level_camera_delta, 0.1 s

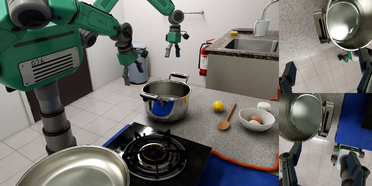R -41 347 879, 20 97 17, -58 25 -78, 92. L 171 349 1164, -10 97 -23, -57 -25 -78, 116. Base. Camera 621, -2 44 90, 100 5 0

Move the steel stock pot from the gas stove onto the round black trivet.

R489493505500500501523 L491493508500500501500 B500500500
